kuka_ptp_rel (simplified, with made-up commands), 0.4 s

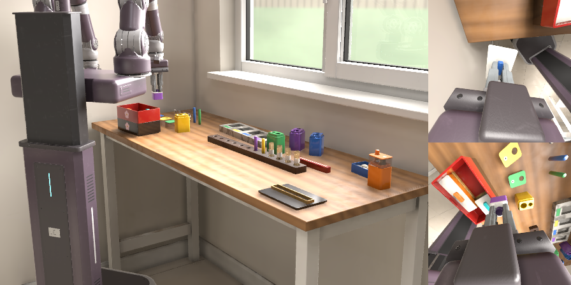R joints -15 21 35 91 -1 33 -25, 434 -87 1001, 0 0 -100, 66 -75 1, 16. L joints 4 21 34 106 1 20 -55, 392 209 966, 0 0 -100, -77 -63 0, 11. Torso joints 798. Base. Camera -1670 -1185 1371, 90 36 -25, 37 -93 -1

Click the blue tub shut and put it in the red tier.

R: PTP_REL {A1 -9.01, A2 -6.53, A3 2.87, A4 7.82, A5 -0.45, A6 -4.18, A7 -6.31}
R: GRIP(0.0)
L: PTP_REL {A1 7.76, A2 -7.20, A3 3.10, A4 9.46, A5 -0.46, A6 -5.50, A7 -17.72}
L: GRIP(0.0)
